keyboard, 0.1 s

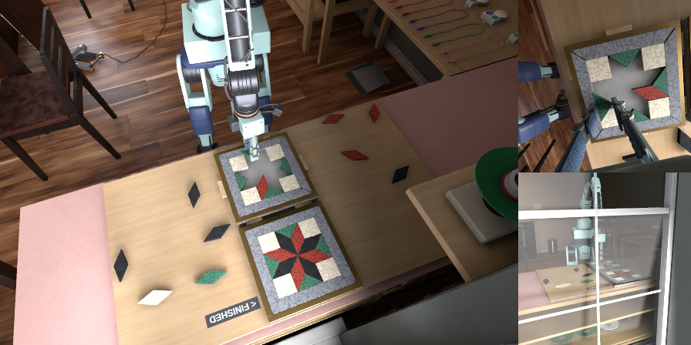R -58 792 553, 0 100 0, 37 0 -93, 33. Base. Camera 870, -4 86 51, 100 4 0

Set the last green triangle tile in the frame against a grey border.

> d2 f4 w1 x8
